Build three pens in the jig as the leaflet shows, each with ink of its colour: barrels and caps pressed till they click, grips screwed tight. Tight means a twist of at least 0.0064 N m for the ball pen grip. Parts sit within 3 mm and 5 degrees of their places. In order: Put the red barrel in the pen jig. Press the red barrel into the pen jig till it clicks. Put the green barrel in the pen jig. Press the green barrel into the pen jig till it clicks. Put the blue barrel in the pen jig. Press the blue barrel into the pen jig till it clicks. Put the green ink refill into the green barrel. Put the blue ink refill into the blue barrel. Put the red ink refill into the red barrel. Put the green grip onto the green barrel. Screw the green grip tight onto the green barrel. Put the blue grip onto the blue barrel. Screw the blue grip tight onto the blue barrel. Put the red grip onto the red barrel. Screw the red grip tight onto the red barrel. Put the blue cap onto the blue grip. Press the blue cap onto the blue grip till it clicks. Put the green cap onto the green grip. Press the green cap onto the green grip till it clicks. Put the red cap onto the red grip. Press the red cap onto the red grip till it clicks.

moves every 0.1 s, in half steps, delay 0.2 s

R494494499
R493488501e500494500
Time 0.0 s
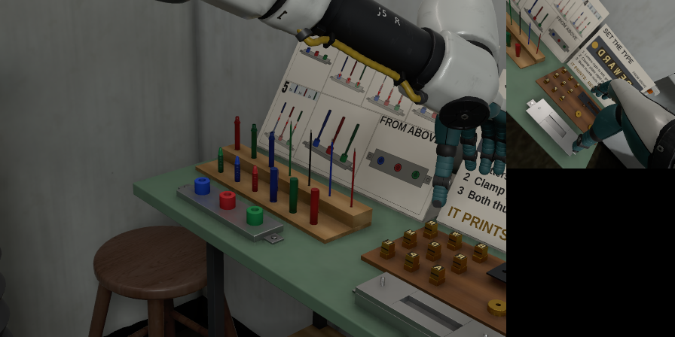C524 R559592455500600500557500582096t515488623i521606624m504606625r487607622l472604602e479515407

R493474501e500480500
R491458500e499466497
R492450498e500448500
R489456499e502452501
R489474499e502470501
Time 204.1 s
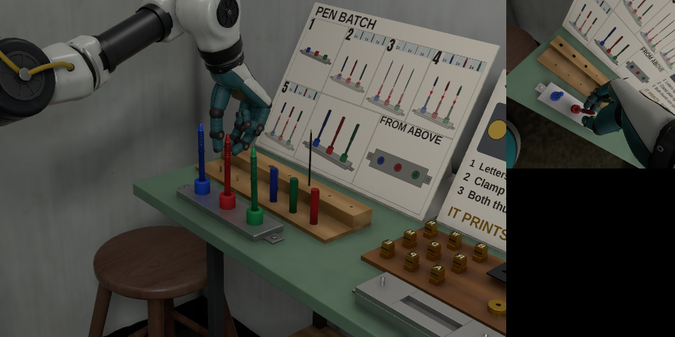C524 R491613534478595477566532568013t515533624i524561625m507561625r490540566l479539560e424570478

R493496501502378501500
R494496499500378500500
R494496499500376500500
R492496498500376500500
R493496497499376502500
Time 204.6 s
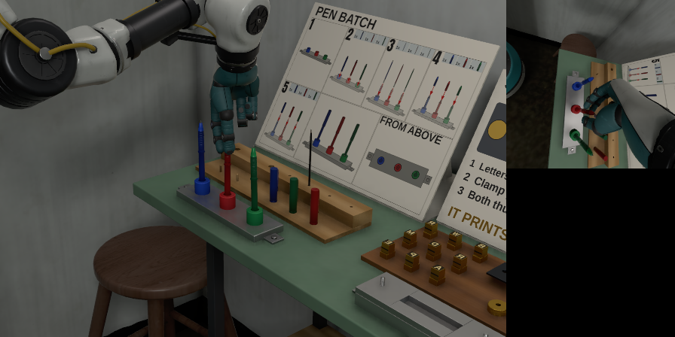C524 R491613534508595469476532592013t515533624i524561625m507561625r490540566l479539560e431565480

R495496496499378502500
R495496497500386500500
R495496497500422500500
R496496498500466500500
hold
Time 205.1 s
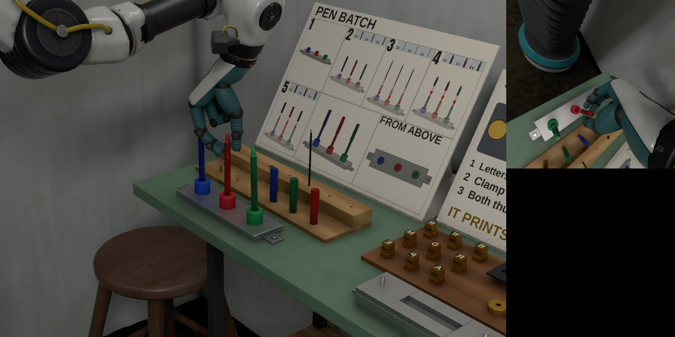C524 R491613534530595490410531530013t515533624i524561625m507561625r490540566l479539560e433560493

hold
hold
Rt500505500i500495500m500495500
hold
Rt500505500i500494500m500495500
Rt500501500i500494500m500495500
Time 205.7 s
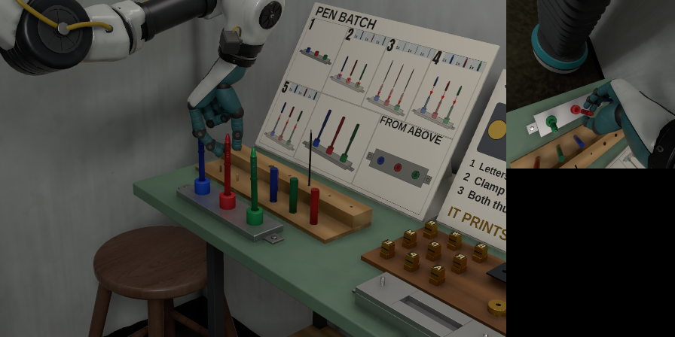C524 R491613534530595492408531523012t515534625i524560626m507561625r490540566l479539560e433559495

Ri500494500m500499500
Rt501505498i500498499m499498499
Rt501509497i499499498r500500497l500500498
Rt501506498
Rt500506499i499497499m500497499r500500497l500500497
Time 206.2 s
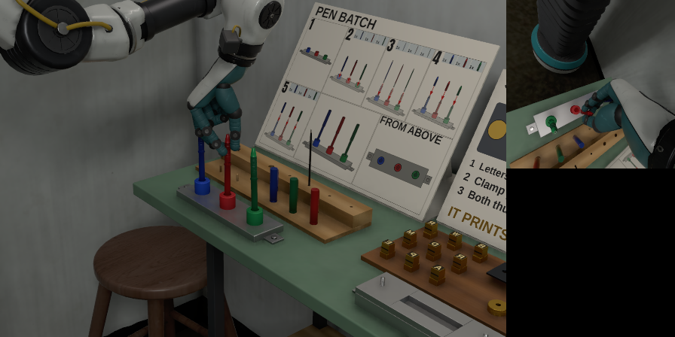C524 R491613534530595492408531524004t515536625i524553626m506556625r490540566l479539560e433559495

Rr500501498
R496496500500524500500l500501498
R497496501500568500500
R501496503500606500500
R502496501501622498500r499500499
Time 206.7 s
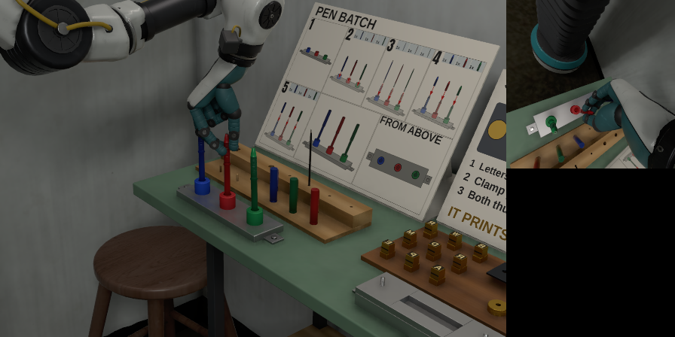C524 R491613535529595491409531527002t515538625i524554626m506555625r490541562l479539556e433559494

R502496501501624498500t500506498l500500499
R502496501501622498500i499496498m500497498r500501498
R502496501500624500500r500501498l500501499
R502496501500624500500l501501499
R503496499501624498500t501506498i499497499m500497499
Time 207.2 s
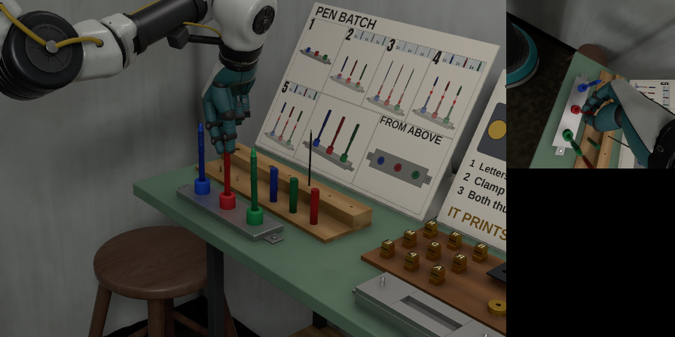C524 R491613534510595470469531590002t514538625i524554626m506555625r490541561l478540555e432564482

R501496498501624498500
R501496498501624498500
R501496498500626500500
R500496496500628500500
R500496496498630499500
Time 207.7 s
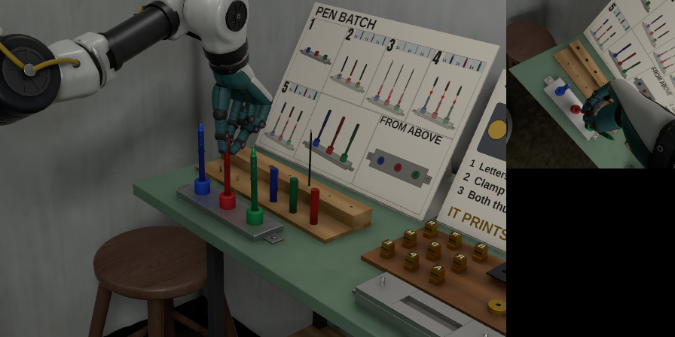C524 R491613534480595477562531572002t514538624i524554625m506556625r490542559l479541554e426569477

R498496495498628499500
R495496496498630499500
R495496496500630500500
R495496496500632500500
R493496497499630502500
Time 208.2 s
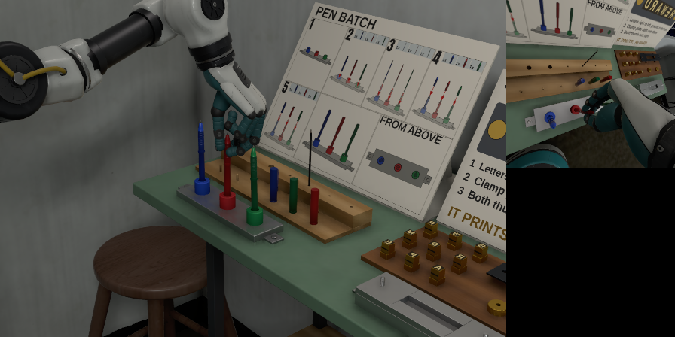C524 R491613534470595507593531481001t513539624i524553625m506556625r490542559l479541554e420572484

R492498498499630502500
R492498498499622502500
R494496499499582502500
hold
R496496498500508500500t503505499i499500500m500495498
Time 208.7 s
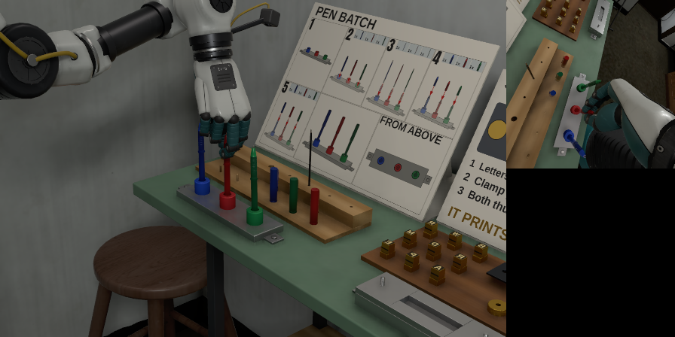C524 R491613534492595530527531409001t512539624i523552625m506558626r490542559l479541554e422568496

hold
Rr500500501l500499500
R497496501t502505499i500499500l500499501
Rt501502499i500499500m500498499
Rt500500499i500499500m500499500r500500499l500501500
Rt500498500i500502500m500502500r500500499
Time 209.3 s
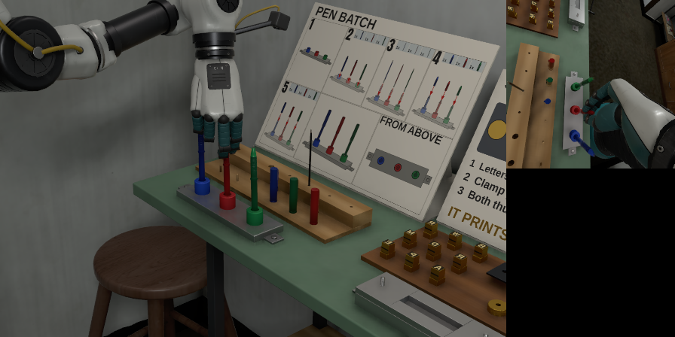C524 R491613534496595530512531406002t513539624i523552625m506558626r490542560l478540555e423567498

Rt500496500i500505500m500504500
Rt501490500i500511500m500511499r500500501l501500501
Rt501490500i500511499m500511499r500500502l501498503
Rt501493500i500511500m500505499
Rt501497500i500506500r500500502l500498503
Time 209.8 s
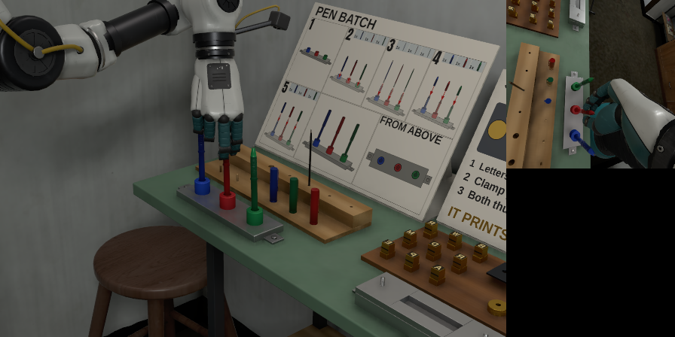C524 R491613534496595531512531406015t514532624i523559625m506565626r490542560l478541555e423566498

Rm500498500r500500502l500500502
Rl500500502
R498494499496492498500r500500502
R497488501492476498500
R498478504485452495500
R497464505479424493500r500499501
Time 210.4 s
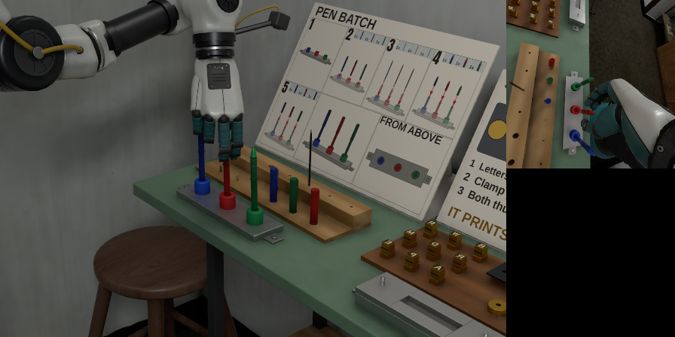C524 R491613534496595530513530406025t515527624i523567625m506567625r490542564l478539559e423567498

R497454505482422492500
R500444504490444493500r500499501
R511454505497456492500r500499501
R522480506498444490500
R529512509497426488500
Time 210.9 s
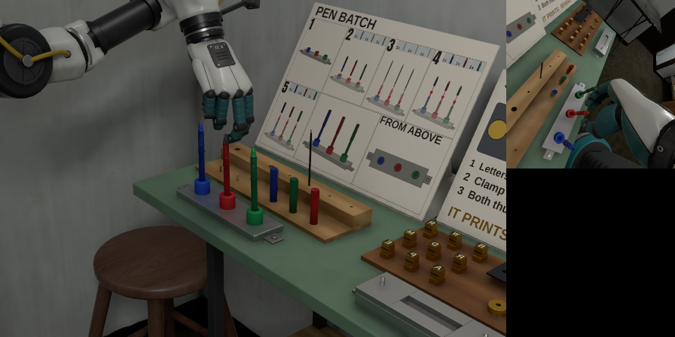C524 R491605535490598514559517421025t515527624i523567625m506567625r490541565l478539559e419569498

R532524513497418488500
R531530514500416487500
R531530514500414487500
R530532512500416487500
R530532512500416487500
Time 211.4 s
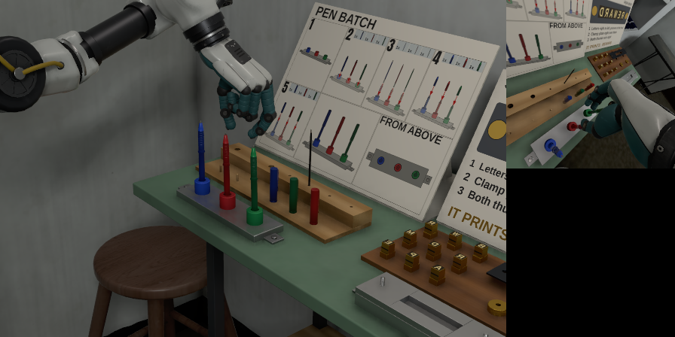C524 R498607537492599507594509467025t515527624i523567625m506567625r490540566l479539559e418572491

R530532512500416487500
R530530512500416485500
R526532510501426487500
R521538507501444489500
R514532504501466494500
